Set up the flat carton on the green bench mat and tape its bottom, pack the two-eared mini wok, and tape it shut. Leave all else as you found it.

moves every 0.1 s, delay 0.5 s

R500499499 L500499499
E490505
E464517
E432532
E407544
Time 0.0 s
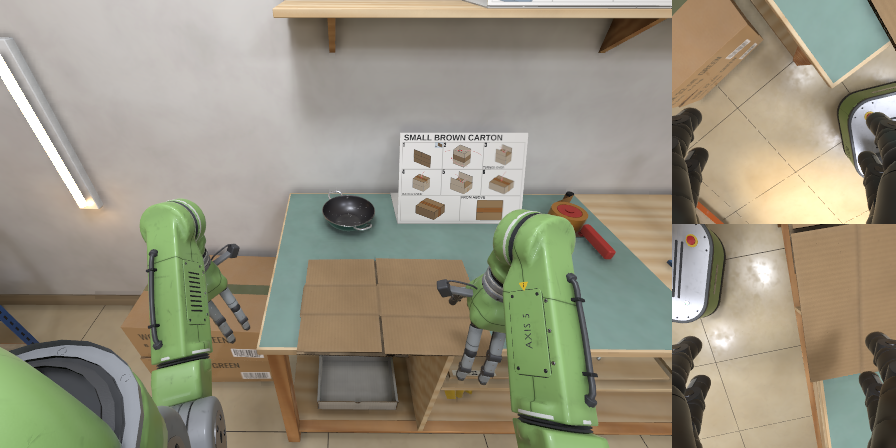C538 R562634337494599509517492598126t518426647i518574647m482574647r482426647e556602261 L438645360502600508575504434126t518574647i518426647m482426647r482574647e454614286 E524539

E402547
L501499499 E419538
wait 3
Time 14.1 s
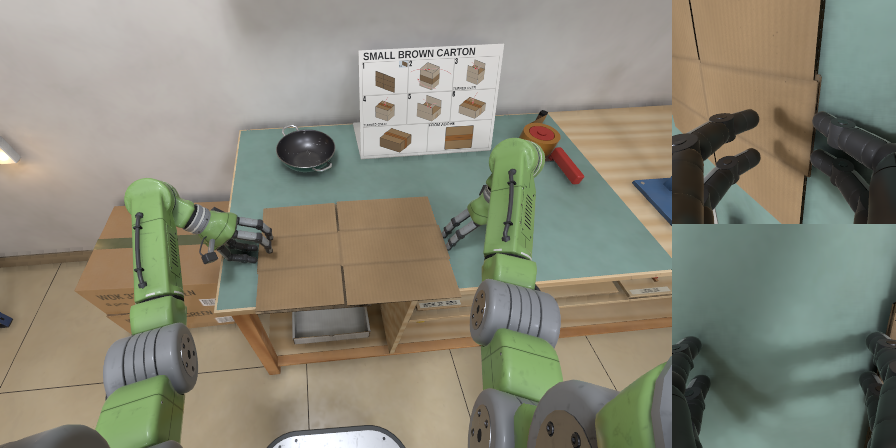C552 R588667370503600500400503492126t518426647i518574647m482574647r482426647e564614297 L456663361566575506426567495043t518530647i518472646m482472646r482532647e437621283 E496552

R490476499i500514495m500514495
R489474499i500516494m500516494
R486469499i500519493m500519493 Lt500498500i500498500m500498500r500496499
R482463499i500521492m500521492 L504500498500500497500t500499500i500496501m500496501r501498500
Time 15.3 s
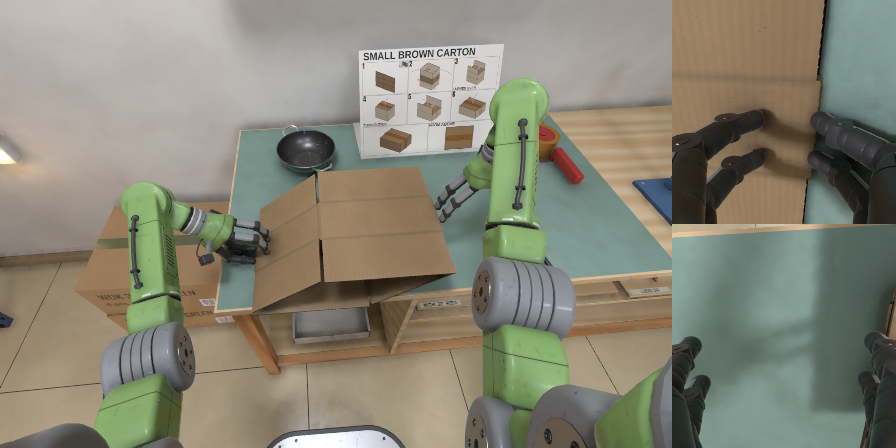C552 R576635369504600501400504492126t518426647i518574647m482574647r482426647e559597297 L455663361571570506430571495036t518529646i518476645m482476646r482529646e436621284 E496552

R449510494498500522500i500499500m500499501e497516500 L485496497501500497500i500488503m500488503e490491504
R448515494498500523500i500497502m500497502e497520498 L484495497501500497500i500491502m500490501e494492502
R447521494498500523500i500496503m500496503e498513499 L482497497i500493501m500493501e489494505
R449523495498500522500i500495503m500495503 L482499498500500498500i500495501
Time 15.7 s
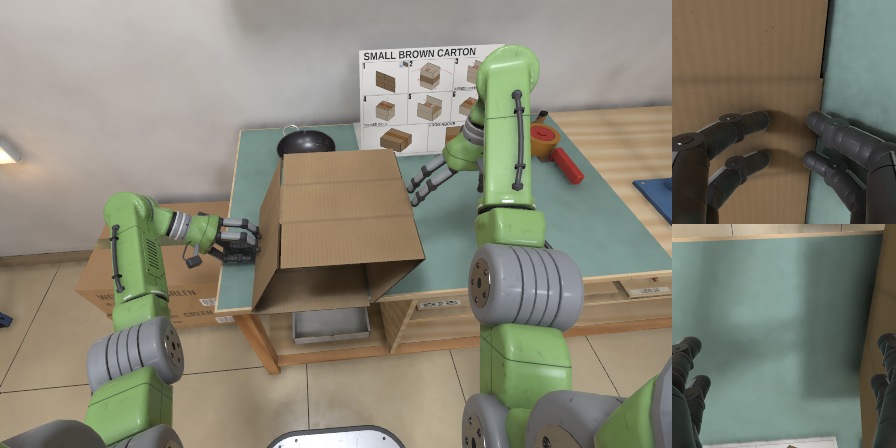C552 R559625368493600500401493492126t518426647i518583643m482583642r482426647e555587296 L452660360582556507444583496028t518524646i518481644m482481644r482524645e431620286 E496552

R451525495499500521500i500495502m500495502 L482500497500500498500
R454528494499500520500i500496502m500496502 L483503497500500497500m500498500
R462526495499500519500m500497501 L485502498501500498500i500499500m500499500
R473524496499500521500i500498501 L491502498501500498500m500501500
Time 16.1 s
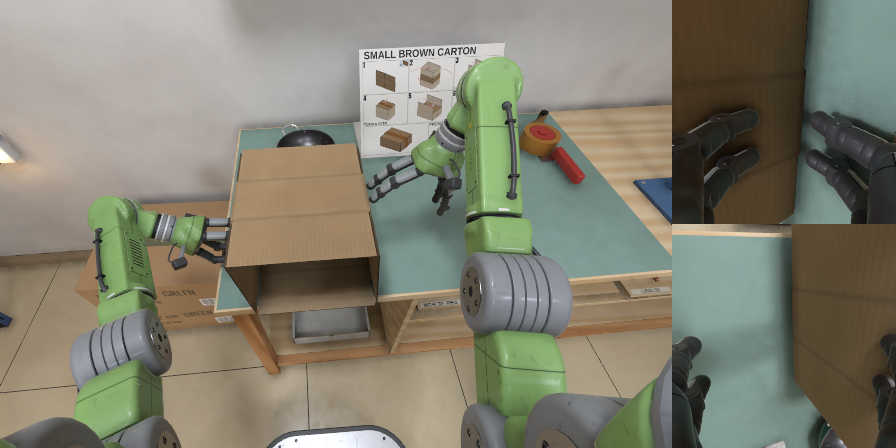C552 R536627366465594497407465493126t518426647i518582642m482582643r482426647e553591294 L446659359585552507448585496041t518528646i518471647m482471647r482527646e427617286 E496552

R497514499498500526500e512529503 L503498499i500501500e497498502
R519504500498500531500 L515494500m500501500e507501498
R530499502498500534500 L522492501500500500500i500501499e512504496
R530499502497500534500 L523493501i500501499m500501499e512505497
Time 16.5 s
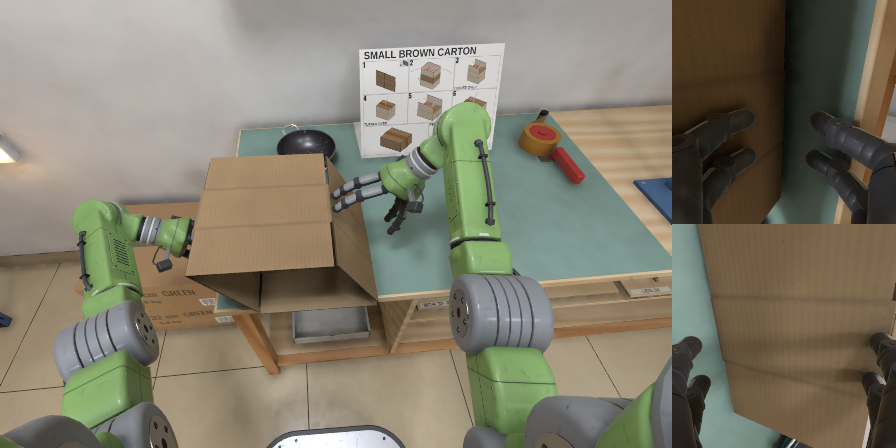C552 R515637365439579495421439494126t518426647i518576646m482575646r482426647e551600291 L439660359587549507451587496044t518528646i518468648m482468647r482527646e423615289 E496552

R527501501497501534500e514501513 L522495501e511505497
R523501501498501532500 L520496501i500501500
R513501500499500521500 L513498500m500500501
R503500500
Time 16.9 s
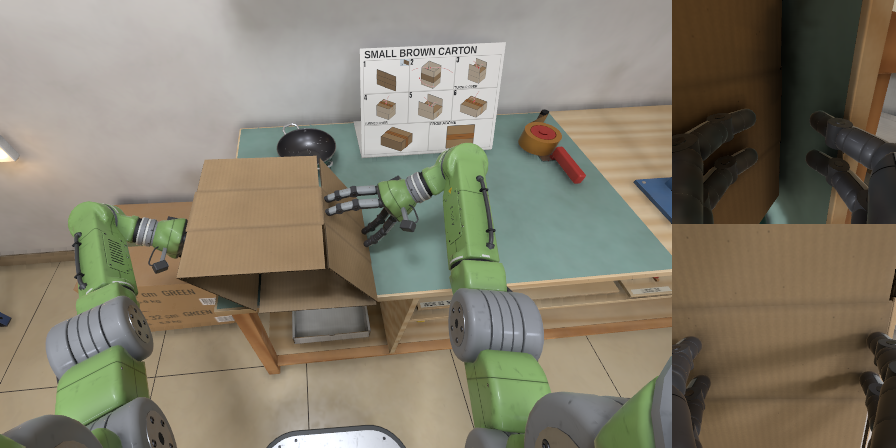C552 R511642364415553493448415496126t518426647i518574647m482574647r482426647e555609292 L439659359588547507453588496042t518528646i518470647m482470647r482527646e423614289 E496552

R498499498500500502500 L503500499i500498501m500498501
R497499498t500502501 Li500497501m500497501
Rr500502501 Li500496501
R497496499499500500500 L503498499498500500500m500496501
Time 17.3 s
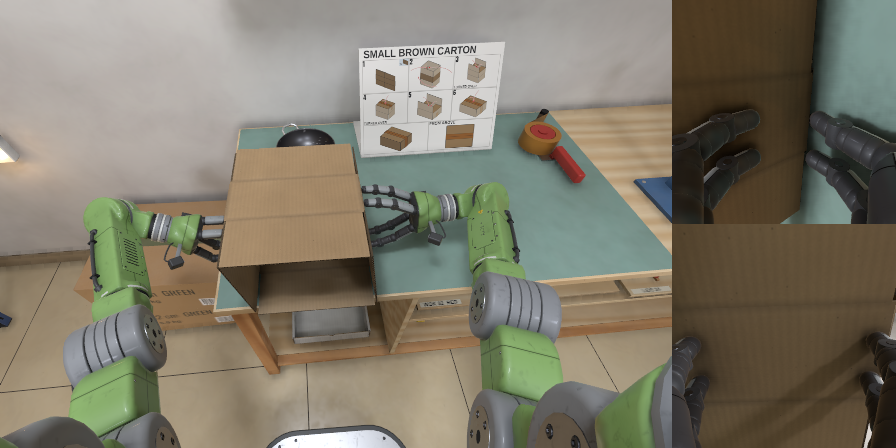C552 R521641365401508493492400500126t518425646i518574647m482574647r482425646e564611299 L447656360588547508453588497039t518528646i518473646m482473646r482527646e427616287 E496552

R499481501492499500500e498500497 L506484497492500495500i500495501m500495501
R501464503485499499500t500503501r500502501e498500495 L509468495486499489500i500494502m500494502e499489506
R502458503481500499500 L510460494483498485500i500493502
R502461503480500499500r500503501e499499498 L511464493481497484500i500492502m500493502
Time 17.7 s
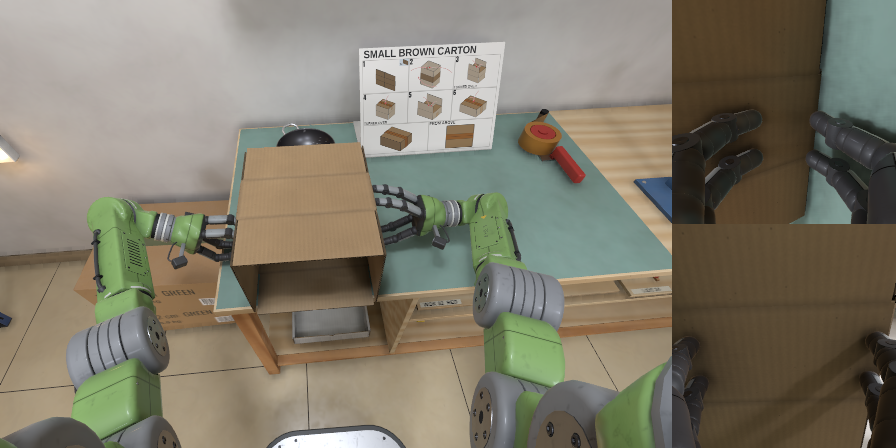C552 R523641365400500493500400500126t519425646i518574647m482574647r482425646e565611302 L448656360588546508454589497038t518528646i518474646m482474646r482527646e428616287 E496552

R502468504479500499500e500500502 L511469493480497484500i500491502m500492502e499488503
R502476504479499499500e501497505 L512476493480496484500m500492502e502501498
R502483504478500500500t500503502e502496506 L513481493480495485500i500491502m500491502e505509493
R502486504478500499500e502496506 L513482492479495486500i500491503e507509489
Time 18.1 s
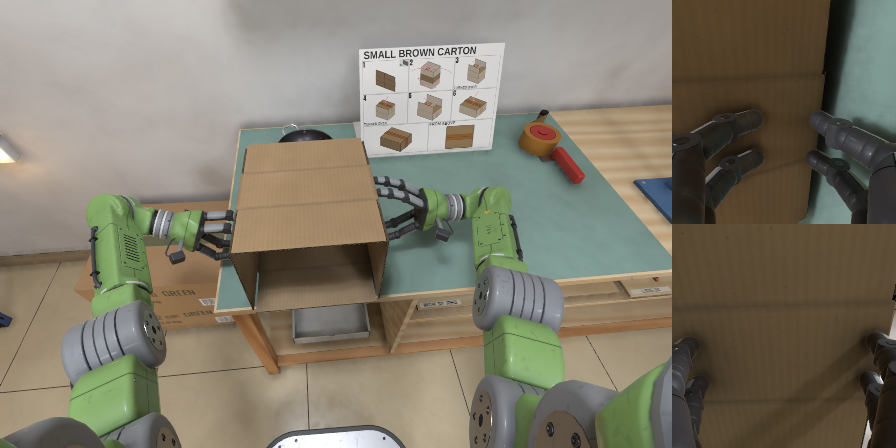C552 R524634366400500492499401511126t519425646i518574647m482574647r482425646e565611300 L449650359591541504460591487037t518528646i518475645m482475646r482527646e427613288 E496552

R502490504477500499500t500504502e502498506 L513484492477495488500m500492502e508506488
R502492504476501499500t500504501r500503501e502500506 L513485493477495490500
R502497504475501499500 L514488493476496492500e510507487
R502499504475501498500t500504501e500500503 L514490494475497494500m500496501e510507488
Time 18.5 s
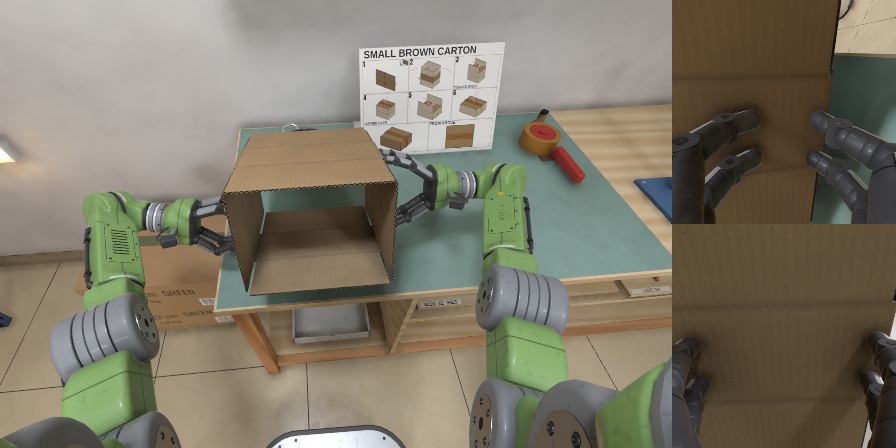C552 R526621368400501492496408539126t519425646i518574647m482574647r482426646e566609300 L453637356598520501482590460038t518528646i518474646m482474646r482527646e426609288 E496552

R502503504474501498500e502502506 L513492495474499496500i500497501m500498500
R502506504474501498500r500504502e502504506 L512493496474500497500i500498501
R503511504474501498500t500505502e503504506 L512497497474501498500i500499501m500500501
R503516503474501498500e503505506 L512502498474501498500i500500501m500501500e505500500
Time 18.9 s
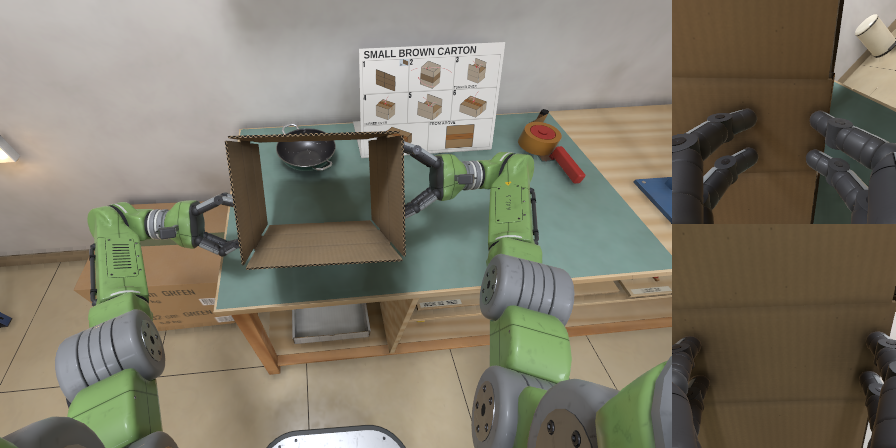C552 R529617371400500491494426566126t518425647i518574647m482574647r482426646e568607303 L457630354600504506501575434042t518528646i518470647m482469647r482527646e429612283 E496552

R503519503475501498500 L511505499475502498500i500501500m500502500
R502521503477502498500 L511508500477502498500i500501500m500502500
R500521502482502497500 L509510501482501499500i500501500m500502500
R500519501487501498500 L506512500487501499500m500502501
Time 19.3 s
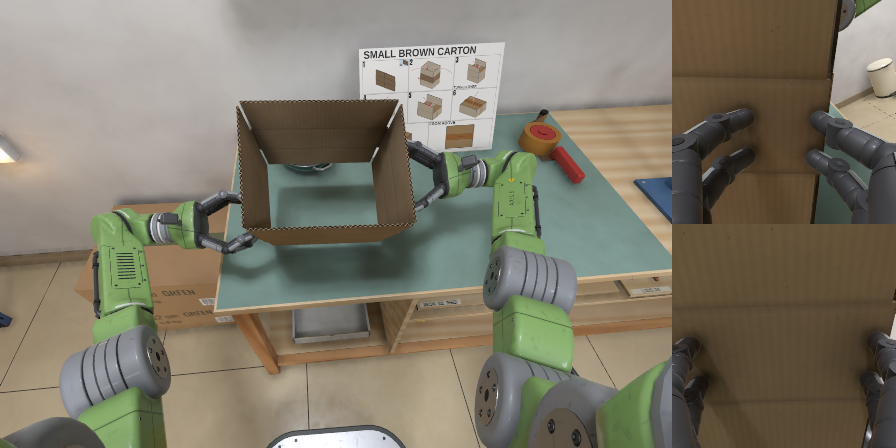C552 R531619373400500491492454589126t518425646i518574647m482574647r482426646e569606306 L460626352600500509508546412044t518528646i518468647m482468647r482527646e432613278 E496552

R504514500493501498500m500499500 L500510499493501499500i500501501m500502501
R509510500 L493509499497501501500m500502501
R513513499500502492500t500501500r500501500 L487513503499501506500i500501500
R514519497502501486500t500497499r500498499 L485519508499501513500i500501499m500501499
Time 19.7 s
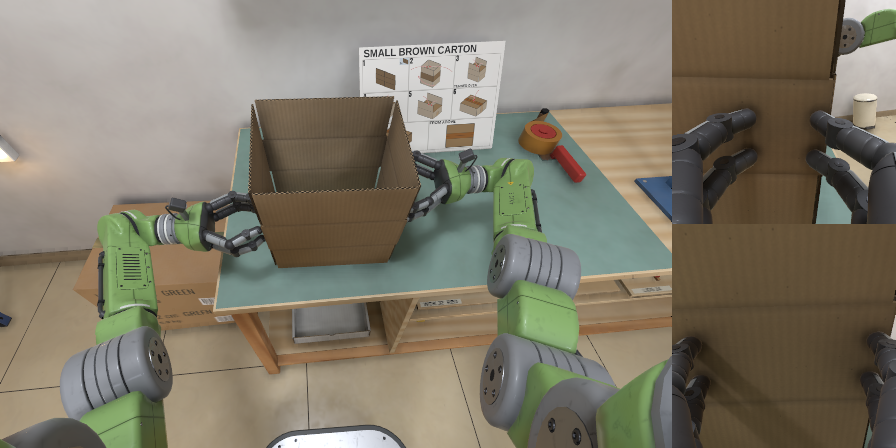C552 R534625375400499491491488599126t518426647i518574646m482574646r482426647e572605310 L463627352600500509509513401042t518528646i518470647m482470647r482528646e433612278 E496552

R512528495502500480500m500501500r500497499 L486527515499500519500m500500499
R510534493502500476500t500497499e499506495 L489534519498499524500e496509514
R508536493502500474500 L490537520498499527500
R507533493502500475500 L491534519498499526500
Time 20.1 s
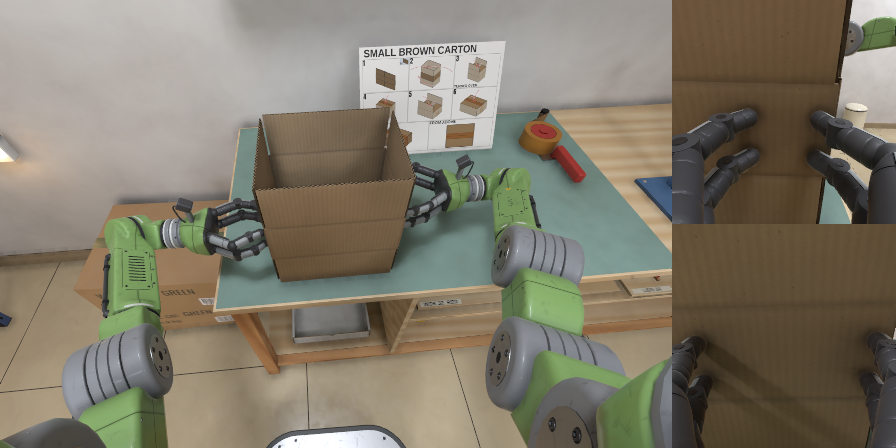C552 R537632375400499491491500600126t518430648i518574647m482573647r482429648e574604313 L463632352600500509509500400041t518528646i518471648m482472647r482528646e432612279 E496552

R504521495502500483500 L494521512499500517500
R502508497
hold
hold
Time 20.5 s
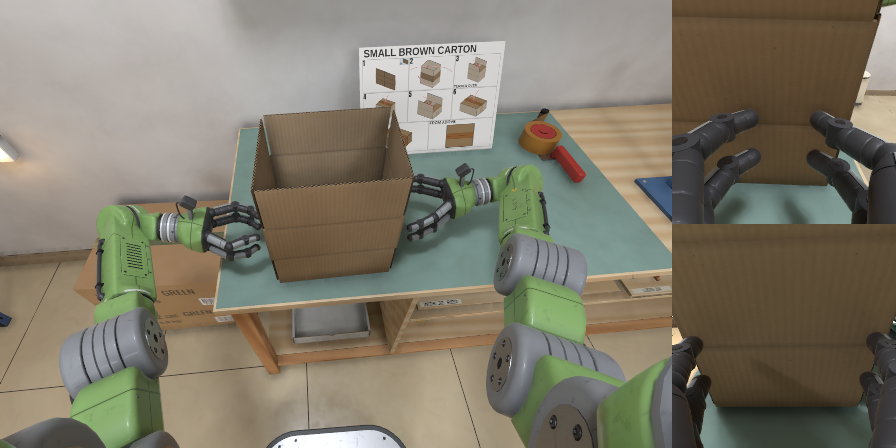C552 R542644374403524492492500600126t518427647i518574647m482574646r482426647e575606310 L457643358597524507508500400040t518528646i518472647m482472647r482528646e429612285 E496552

hold
hold
hold
hold
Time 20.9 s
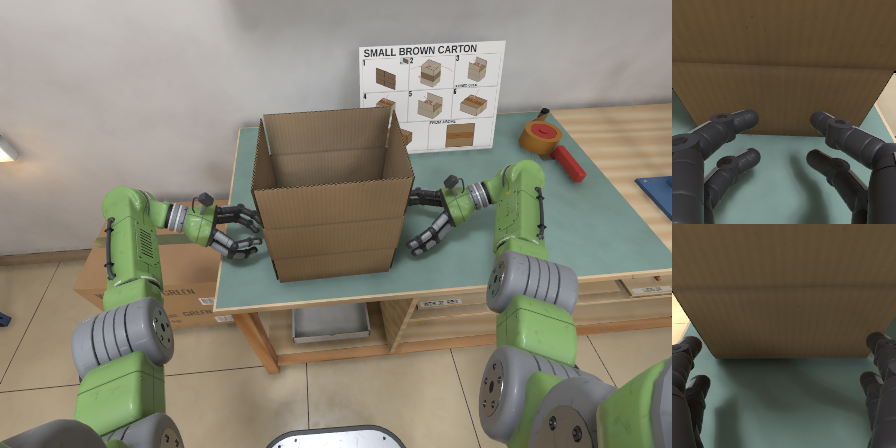C552 R544654373412547493492500600126t518426647i518574647m482574647r482426647e572610306 L455653363588546506507500400040t518528646i518472647m482472647r482528646e430613289 E496552

R500497498 L500498499
R500494498e500495501 L500494499e500495501
R500488499e500489501 L500489499e500489501
R500482499e500483502 L500483499e500483501
R500478499e500479501 L500478499e500480501
R500473498e500476501 L500473499e500477501
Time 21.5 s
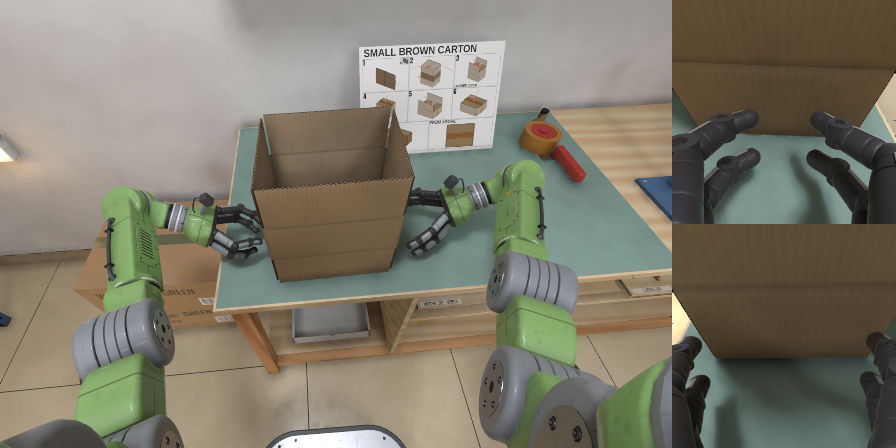C552 R544654372412547493492500600126t518426647i518574647m482574647r482426647e572610306 L455653363588547507508500400040t518528646i518472647m482472647r482528646e430613289 E496552

R500472499e500475501 L500472499e500476501
R500475499e500476501 L500475499e500476501
R499476499e500477502 L500476499e500476501
R499476498e500477501 L500477499e500476501
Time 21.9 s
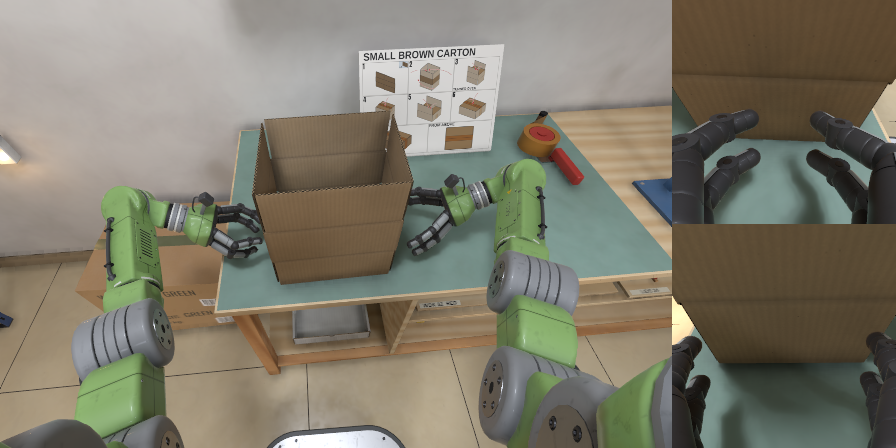C552 R544653372412547493492500600126t518426647i518574647m482574647r482426647e572610306 L455653363588547507508500400040t518528646i518472647m482472647r482528646e430613288 E496552

R500476498e500476501 L499476499e500476501
R500477498e501476502 L499477499e500477501
R500477499e500477502 L500476499e500477501
R500476499e500477502 L500476499e500477501
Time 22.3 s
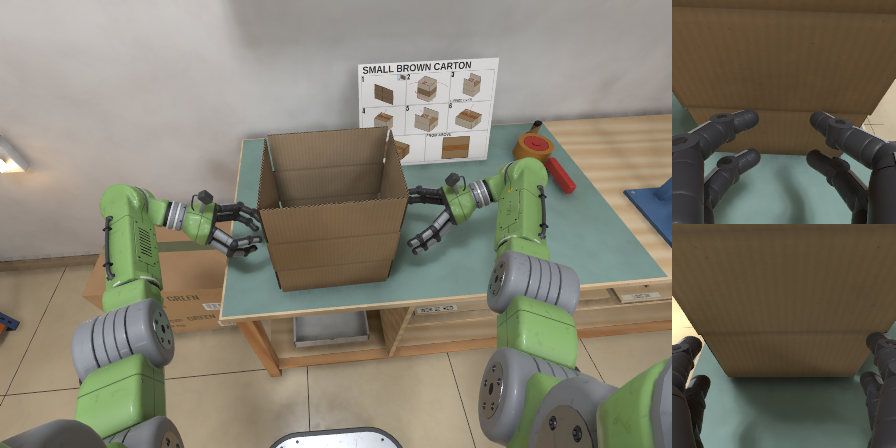C552 R544652372412547493492500600126t518426647i518574647m482574647r482426647e572609306 L455652363588547507508500400040t518528646i518472647m482472647r482528646e430613288 E496552

R500476499e500477502 L500477499e500477501
R500477499e500477501 L500477499e500478501
R500478498e500478501 L500478498e500478501
R500477498e500478501 L500478498e500478501
